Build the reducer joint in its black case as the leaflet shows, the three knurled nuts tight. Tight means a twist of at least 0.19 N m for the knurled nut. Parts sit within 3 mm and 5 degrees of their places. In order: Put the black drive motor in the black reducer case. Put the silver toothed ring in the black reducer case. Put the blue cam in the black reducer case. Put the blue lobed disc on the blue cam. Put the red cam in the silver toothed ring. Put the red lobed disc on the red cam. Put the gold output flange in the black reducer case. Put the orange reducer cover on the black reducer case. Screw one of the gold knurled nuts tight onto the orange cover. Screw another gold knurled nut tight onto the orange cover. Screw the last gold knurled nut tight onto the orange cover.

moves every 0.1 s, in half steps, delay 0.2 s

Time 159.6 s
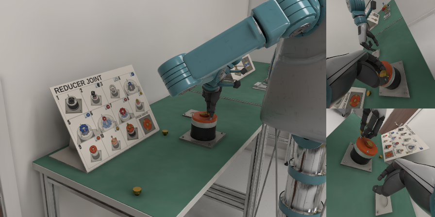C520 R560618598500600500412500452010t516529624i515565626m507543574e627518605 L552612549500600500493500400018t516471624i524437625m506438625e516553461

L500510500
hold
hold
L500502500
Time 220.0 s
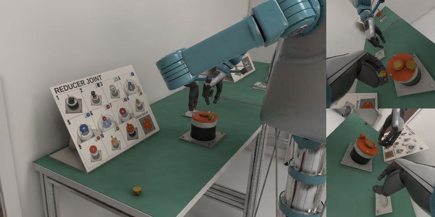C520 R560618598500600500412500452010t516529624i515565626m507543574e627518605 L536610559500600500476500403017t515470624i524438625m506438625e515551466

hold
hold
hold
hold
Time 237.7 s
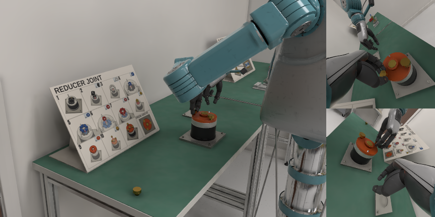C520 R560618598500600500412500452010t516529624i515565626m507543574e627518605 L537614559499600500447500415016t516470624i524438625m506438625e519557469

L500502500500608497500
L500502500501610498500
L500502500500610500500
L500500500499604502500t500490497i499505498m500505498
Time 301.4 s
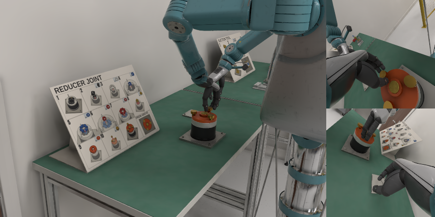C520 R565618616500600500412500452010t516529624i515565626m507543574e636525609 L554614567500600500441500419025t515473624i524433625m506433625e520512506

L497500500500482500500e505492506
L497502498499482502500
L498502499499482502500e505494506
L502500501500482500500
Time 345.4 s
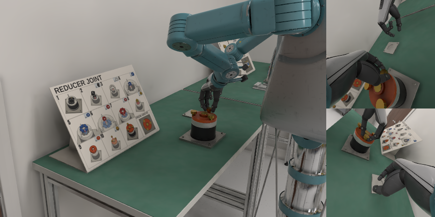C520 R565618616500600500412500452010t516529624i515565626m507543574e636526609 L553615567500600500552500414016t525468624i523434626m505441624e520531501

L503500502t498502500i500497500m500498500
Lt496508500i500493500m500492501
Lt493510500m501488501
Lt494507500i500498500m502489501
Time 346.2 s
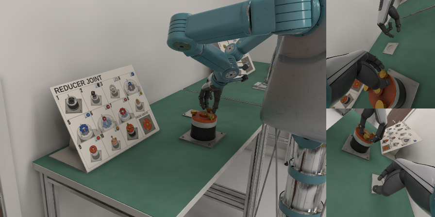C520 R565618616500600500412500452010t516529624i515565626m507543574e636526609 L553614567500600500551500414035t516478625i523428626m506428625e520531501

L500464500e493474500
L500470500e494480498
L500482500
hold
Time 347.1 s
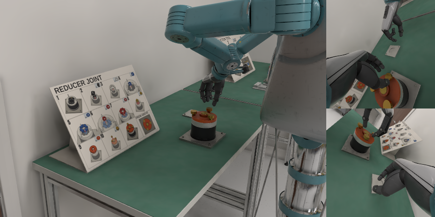C520 R566619616500600500412500452010t516529624i515565626m507543574e636526609 L553607566500600500551500414036t515478625i524427626m506428625e517525500

L447502416t500509500e458484421
L440502404500498500500e456484403
L440500401e462490390
L440500404e471502374
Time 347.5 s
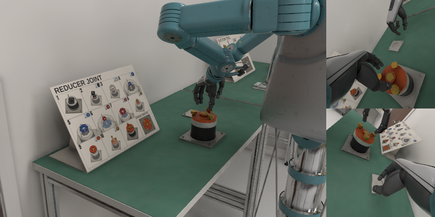C520 R565618616500600500412500452010t516529624i515565626m507543574e636526609 L544607553500600501551501414058t515489625i524416626m506416625e509523484

L442502405e484512364
L446504413498498499500e496508374
L456508427
L469516454
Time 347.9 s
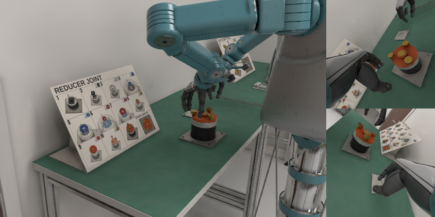C520 R565618616500600500412500452010t516529624i515565626m507543574e636526609 L531607532500600500552501415060t515490625i524416626m506416625e505524457

L484522474
L493516490
L497508498
hold
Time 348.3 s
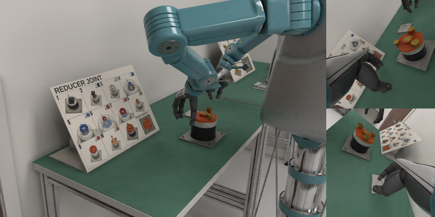C520 R566618616500600500412500452010t516529624i515565626m507543574e636526609 L526610524500600500552500415060t515490625i524416626m506416625e506524449

hold
hold
hold
hold
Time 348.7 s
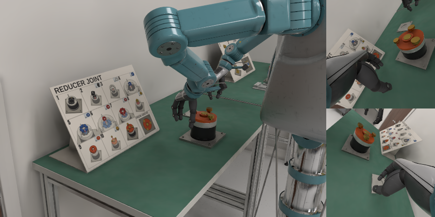C520 R565618616500600500412500452010t516529624i515565626m507543574e636526609 L525611523500600500552500415060t515490625i524416626m506416625e506524449

hold
hold
hold
hold
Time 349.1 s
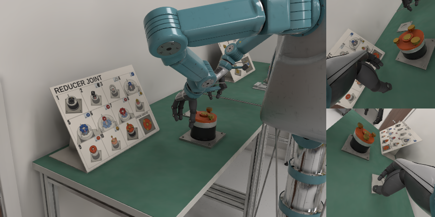C520 R565618616500600500412500452010t516529624i515565626m507543574e636526609 L525611524500600500552500415060t515490625i524416626m506416625e506524449

hold
hold
hold
hold
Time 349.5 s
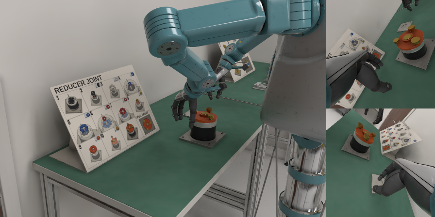C520 R565618616500600500412500452010t516529624i515565626m507543574e636526609 L525611524500600500552500415060t515490625i524416626m506416625e506524449

done
